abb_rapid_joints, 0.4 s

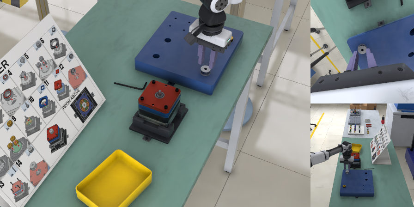R joints 52 105 -90 114 104 -84 148, 683 48 89, 0 1 -100, 100 6 0, 24. Torso joints 614. Camera 203 979 1024, 39 -55 -73, -81 -59 1
MoveAbsJ [52.1,105.5,-89.6,114.4,104.3,-83.7,148.2], vmax, fine, tool0;
g_MoveTo 24.1;
Set_torso [613.9];

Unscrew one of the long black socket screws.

MoveAbsJ [44.7,109.9,-84.2,110.2,110.5,-87.9,150.4], vmax, fine, tool0;
g_MoveTo 17.0;
Set_torso [612.9];
